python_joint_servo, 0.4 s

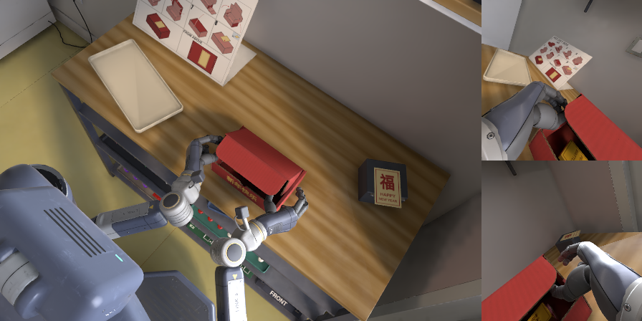R joints 65 15 -105 113 -51 -64 131, 521 -96 933, 83 41 -38, 50 -85 17, 51, tips 15 14 125, 24 80 125, 7 79 125, -10 40 66, -21 39 60. L joints 70 7 -109 111 -62 -68 135, 513 124 931, 90 -26 -34, -32 -94 -13, 0, tips 16 -39 125, 25 -54 125, 6 -51 124, -10 -43 56, -22 -42 51. Torso joints 533. Base. Camera 104 -196 1889, 38 23 -89, 65 -76 8
right.servo_j([1.129, 0.268, -1.835, 1.979, -0.884, -1.110, 2.284])
right.gripper.move(0.051)
right.move_thumb(0.015, 0.014, 0.125)
right.move_index(0.024, 0.080, 0.125)
right.move_middle(0.007, 0.079, 0.125)
right.move_ring(-0.010, 0.040, 0.066)
right.move_little(-0.021, 0.039, 0.060)
left.servo_j([1.229, 0.114, -1.894, 1.945, -1.090, -1.188, 2.362])
left.gripper.move(0.000)
left.move_thumb(0.016, -0.039, 0.125)
left.move_index(0.025, -0.054, 0.125)
left.move_middle(0.006, -0.051, 0.124)
left.move_ring(-0.010, -0.043, 0.056)
left.move_little(-0.022, -0.042, 0.051)
torso.move(0.533)
base.move(0.000, 0.000, 0.000)

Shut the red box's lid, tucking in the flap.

right.servo_j([1.378, 0.628, -2.019, 2.206, -0.476, -1.108, 2.185])
right.gripper.move(0.050)
right.move_thumb(0.015, 0.014, 0.124)
right.move_ring(-0.010, 0.041, 0.066)
left.servo_j([1.306, -0.228, -1.819, 1.841, -1.355, -1.114, 2.366])
left.move_thumb(0.014, -0.061, 0.116)
left.move_index(0.022, -0.045, 0.122)
left.move_middle(0.006, -0.047, 0.122)
left.move_ring(-0.010, -0.044, 0.056)
left.move_little(-0.021, -0.041, 0.052)
